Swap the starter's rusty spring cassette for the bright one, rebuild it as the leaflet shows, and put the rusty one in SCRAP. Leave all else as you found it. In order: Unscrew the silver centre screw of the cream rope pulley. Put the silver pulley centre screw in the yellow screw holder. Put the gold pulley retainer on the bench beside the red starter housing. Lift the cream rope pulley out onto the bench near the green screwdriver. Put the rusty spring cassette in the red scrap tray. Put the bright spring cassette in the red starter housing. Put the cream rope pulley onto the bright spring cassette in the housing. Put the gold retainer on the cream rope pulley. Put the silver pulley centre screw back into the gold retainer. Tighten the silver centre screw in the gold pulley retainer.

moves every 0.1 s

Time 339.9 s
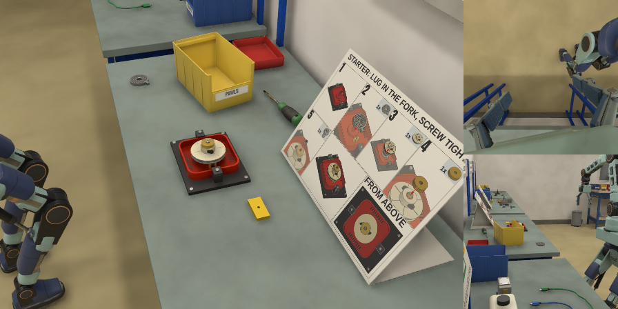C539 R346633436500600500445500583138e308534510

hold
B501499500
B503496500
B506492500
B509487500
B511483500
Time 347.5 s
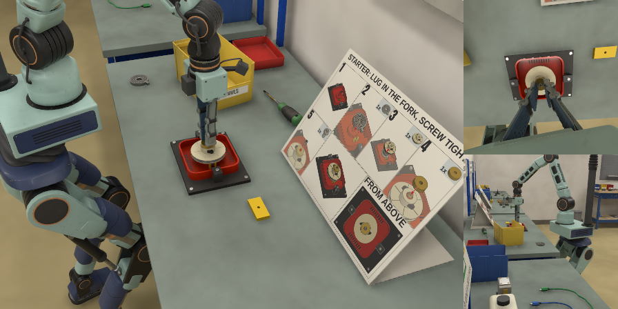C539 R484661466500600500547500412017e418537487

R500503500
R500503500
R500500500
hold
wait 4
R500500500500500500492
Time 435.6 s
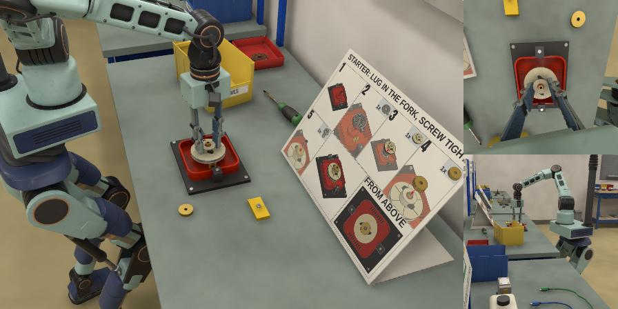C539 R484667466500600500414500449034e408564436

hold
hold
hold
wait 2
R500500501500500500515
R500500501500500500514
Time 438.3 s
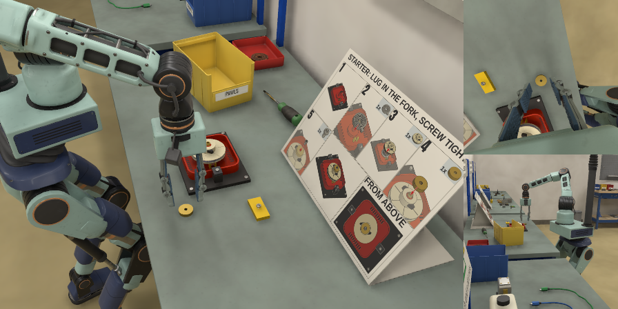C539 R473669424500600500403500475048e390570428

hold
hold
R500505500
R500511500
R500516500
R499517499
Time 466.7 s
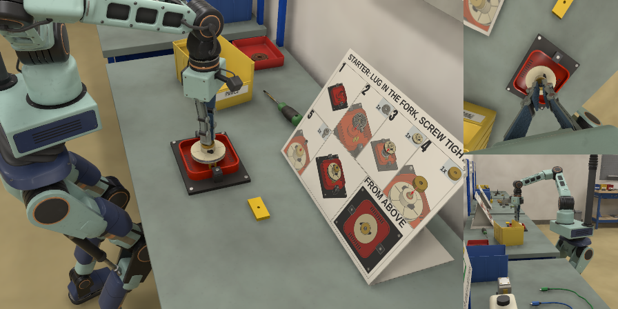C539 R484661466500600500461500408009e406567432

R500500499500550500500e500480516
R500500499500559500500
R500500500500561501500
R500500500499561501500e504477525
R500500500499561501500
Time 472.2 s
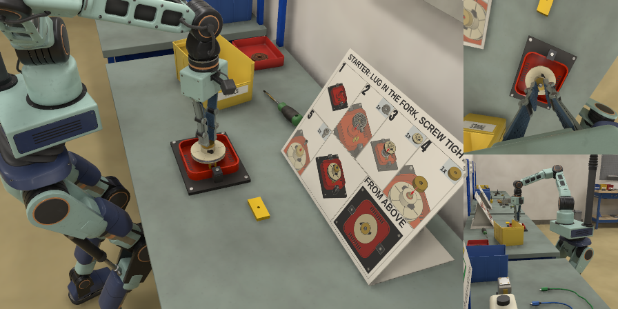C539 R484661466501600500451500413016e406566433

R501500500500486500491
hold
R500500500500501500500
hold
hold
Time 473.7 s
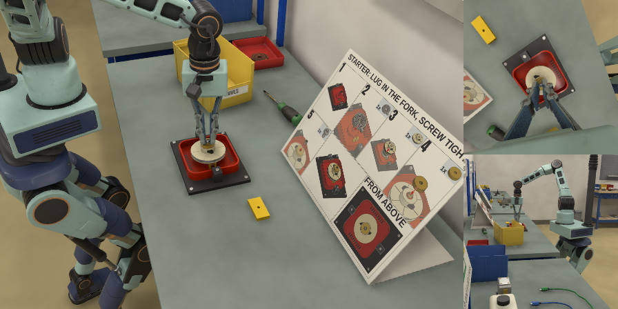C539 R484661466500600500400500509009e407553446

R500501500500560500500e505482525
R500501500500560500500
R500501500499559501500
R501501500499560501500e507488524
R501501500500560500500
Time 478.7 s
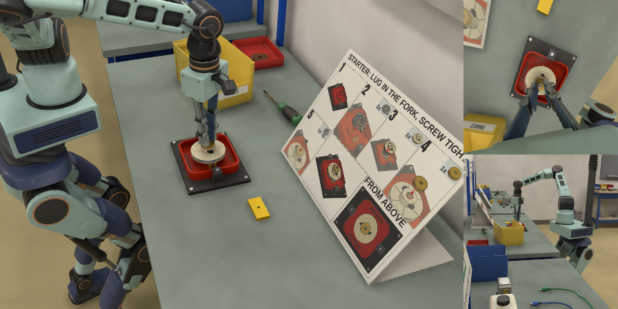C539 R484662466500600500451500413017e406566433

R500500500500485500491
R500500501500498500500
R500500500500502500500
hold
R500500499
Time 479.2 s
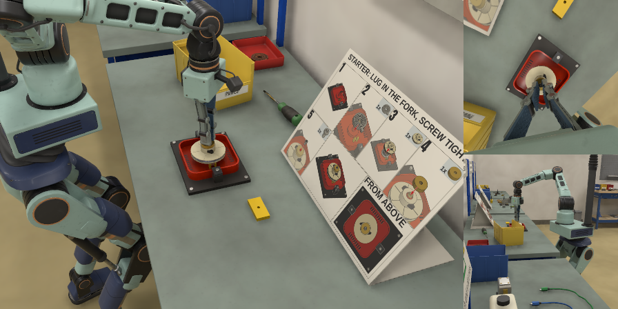C539 R484662466500600500461500408010e406567433

R500500499500500500497
hold
hold
hold
R500500499500525500500e501491507
R500500499500550500500
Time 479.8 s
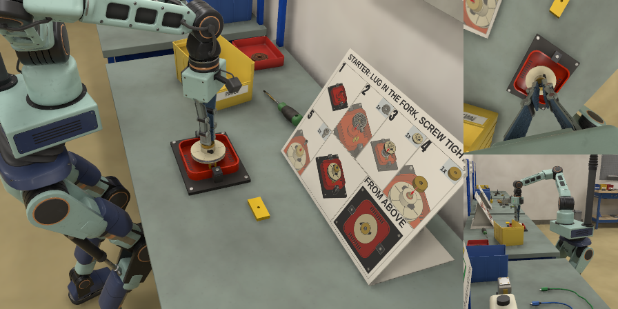C539 R484662466500600501449501414009e406566434

R500500500499560501500e502476521
R500500500500561501500
R500500500500561501500
R500500500499560500500e504477525
R500500500499560500500
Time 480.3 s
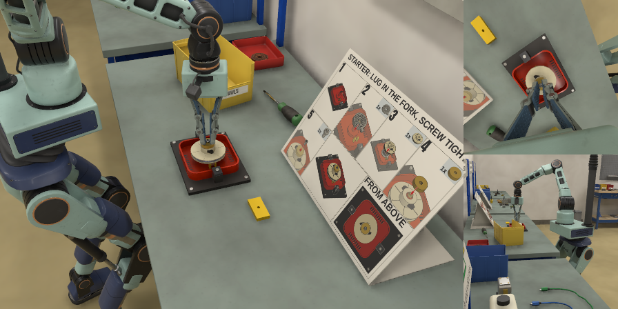C539 R484662466500600500400500509009e407553446

R500501500500559500500
R500501500500560501500
R500501500500559501500e506487524
R500501500500560501500
R500501500500560500500e506489522
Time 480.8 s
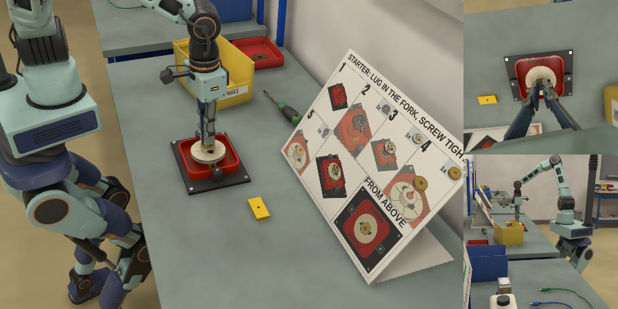C539 R484662466500600501465499594010e410545460

R501501500499560500500
R501501500499560501500
R501501500500560501500e505494517
R501501500500559500500
R500501500499560500500
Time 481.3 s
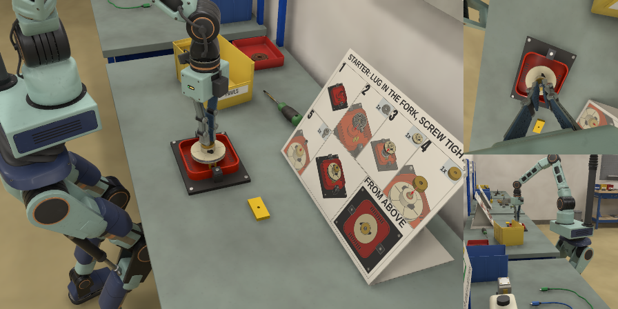C539 R484662466500600501569500573010e413540470

R501501500499561500500e504496515
R500501499500560500500
R500501499500559500500
R500501500500561500500
R500501500499561500500e504498511
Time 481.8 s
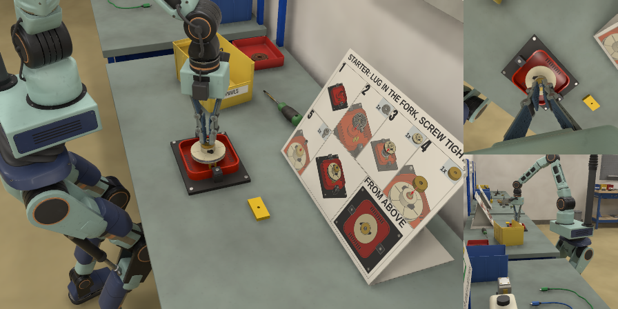C539 R484662466500600501595500468010e415538478

R500501500499559501500
R500501500500555501500
R500501500500535500500
R500501500500514500515
R500501500500502500507
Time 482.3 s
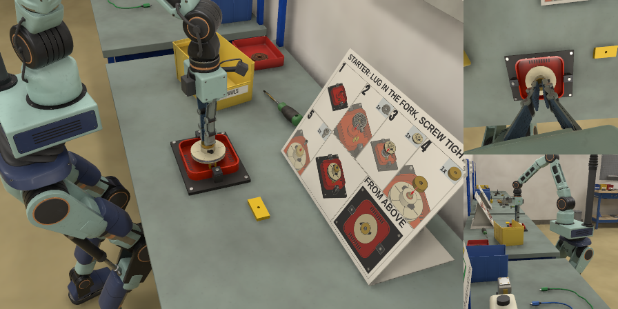C539 R484662466500600500546500411012e416538482

hold
R500501500
R500501500500499500500
hold
hold
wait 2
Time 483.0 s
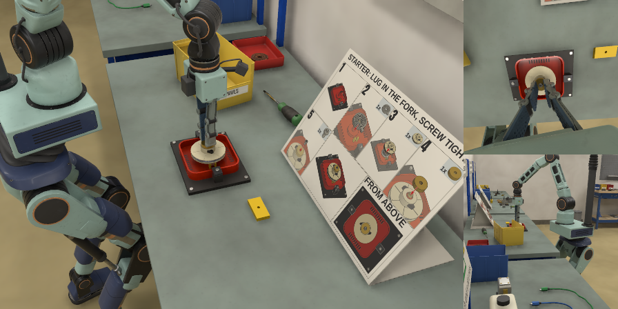C539 R484662466500600500547500412017e416538482

R500501500500475500500
R500501500500450500500e497502489
R500501500500440500500
R500501500500440500500
R500501500500440500500e496503486
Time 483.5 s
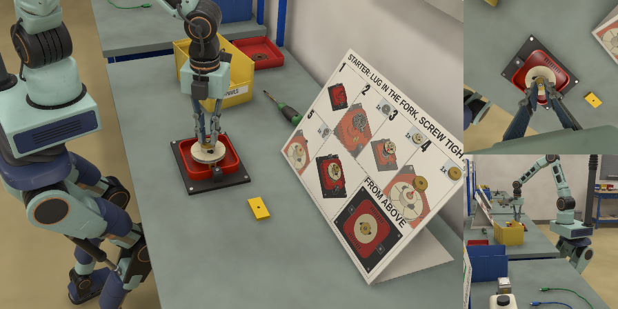C539 R484662466500600500599500485017e415538478

R500501500500441500500
R500501499500440500500
R500501500500439500500e496504484
R500501500501440500500
R500501499501440500500
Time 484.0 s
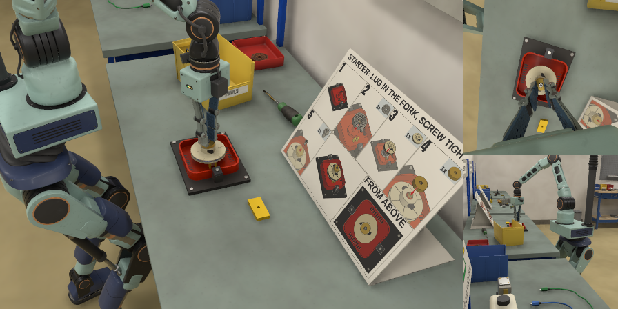C539 R484662466500600500557500582017e413540470

R500501500500440500500e495507481
R500501500500440500500
R500501500500441500500e494509479
R501500500500441499500
R500501500500440500500e494512476
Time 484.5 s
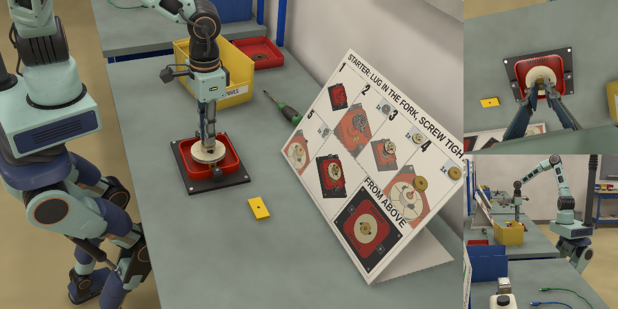C539 R484662466500600500450500587017e410545459

R500501500500440500500
R500500500500440500500e495516474
R500500500500440500500
R500500499500440500500e495520473
R500500500500440500500
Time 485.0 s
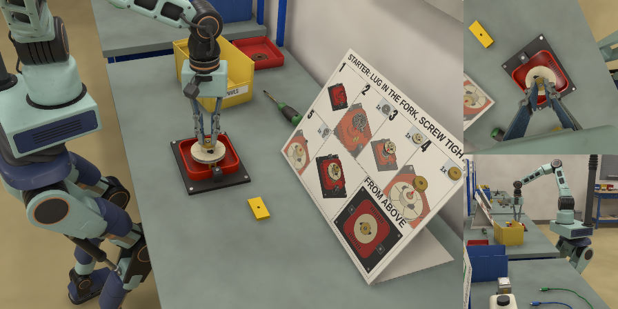C539 R484662466500600500400500493017e407554445

R500501500500440500500
R500501500500440499500e497524476
R500500500500440499500
R500500499500445500500
R501500500500465500500
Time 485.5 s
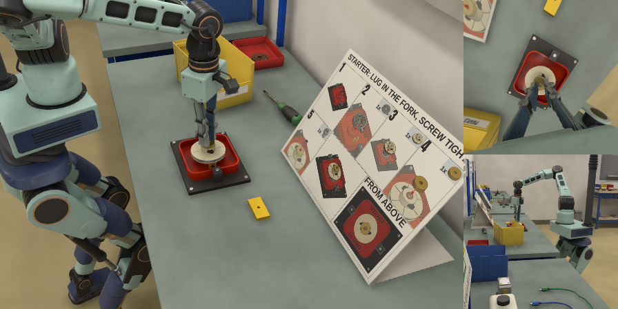C539 R484662466500600500457500410017e406566434

R501500500500486500483e500508494
hold
R500501500500501500500
hold
hold
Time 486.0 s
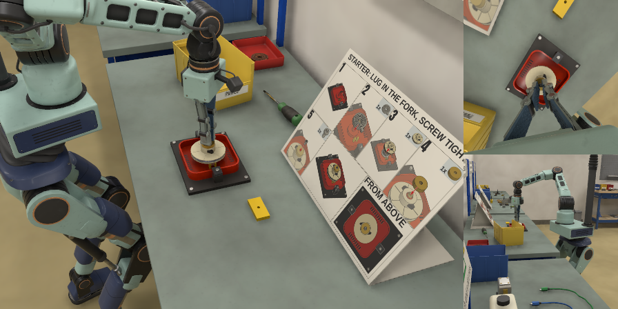C539 R484662466500600500462500408009e406568432

hold
hold
R500500499500526500500
R500500499500551500500
R500500500500560501500e502476521
R500500500500560501500
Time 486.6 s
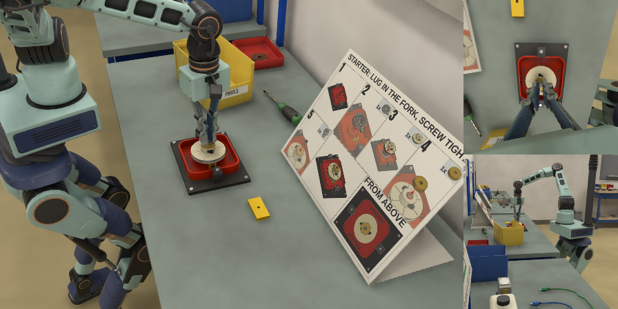C539 R484662466500600501412501453009e406561438

R500500500499561501500e504477525
R500500500499561501500
R500501500500559501500
R500501500500561500500e505481526
R500501500499560501500
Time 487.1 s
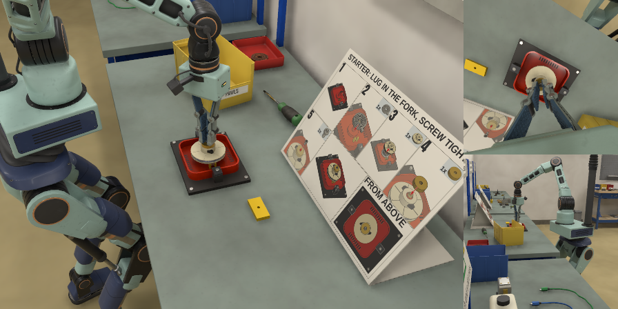C539 R484662466500600500420500560009e408549451

R500500500500560501500
R500500500500560500500e506487524
R500500500499560500500
R500500500500561501500
R501500500500559501500e506493518
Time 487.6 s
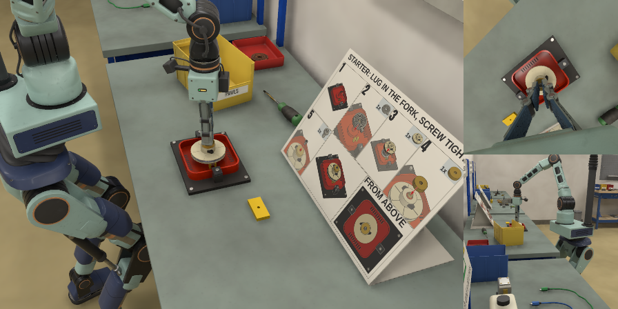C539 R484662466500600501520500598009e411542465

R501500500500560500500
R500500500499560500500
R500500500499560500500e504495516
R500500500500560500500
R500500500500560500500
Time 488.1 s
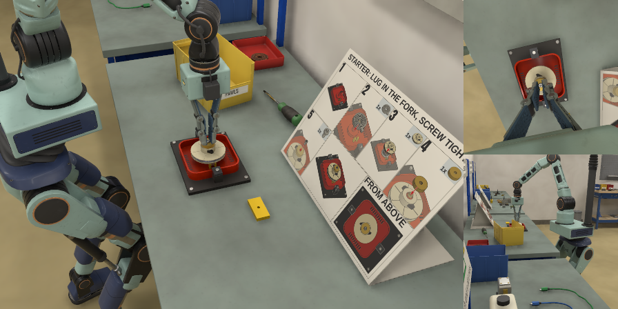C539 R484662466500600501597500524009e414539473

R500500500500559501500
R500500500500554501500e504498510
R500500500499549500500
R500500500499544500500
R500500500500541500500
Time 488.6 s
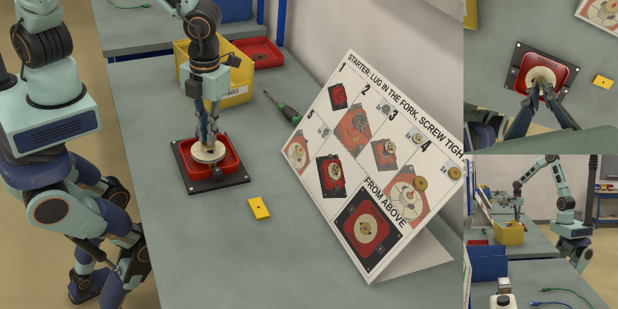C539 R484662466500600500577500436010e416538480

R500500499500535500500e501500503
R500500500500528500500
R500500500500516500500
hold
hold
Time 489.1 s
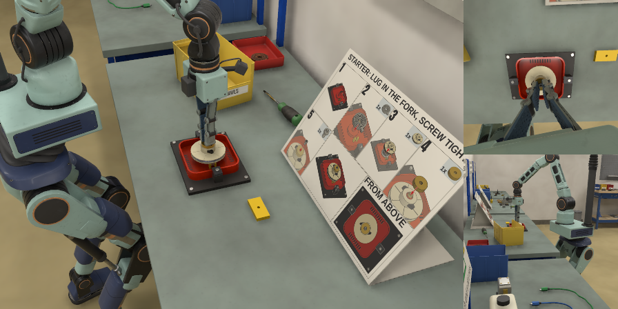C539 R484662466500600500552500414009e416538481

R500500500500500500515
R500500500500500500507
hold
hold
hold
hold
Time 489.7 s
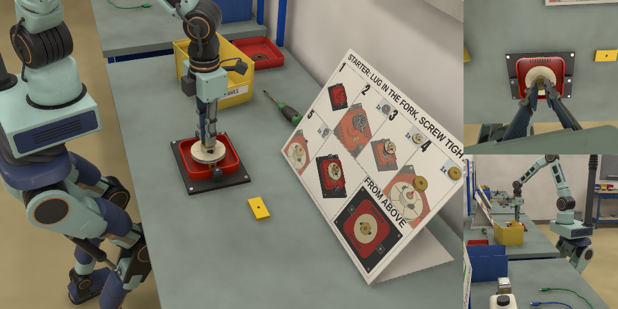C539 R484662466500600500552500414016e416538482

R500501500500475500500
R500501500500450500500
R500501500500441500500
R500501500500440500500e496503486
R500501500500441500500
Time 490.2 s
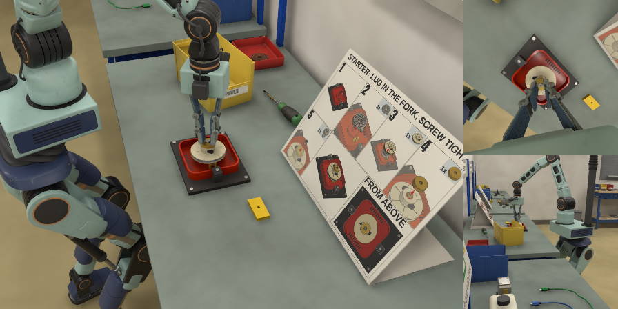C539 R484662466500600500599500489016e415538478

R500501499501441500500
R500501500501440500500e496504484
R500501500500444500500
R500501500500464500500
R500501501500486500484
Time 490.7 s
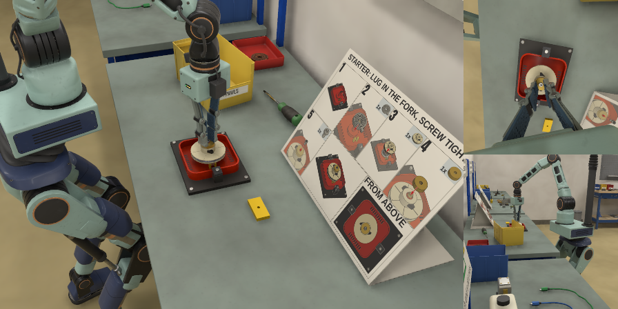C539 R484662466500600500572500570016e413540471

hold
R500501500500502500500
R500500500
hold
hold
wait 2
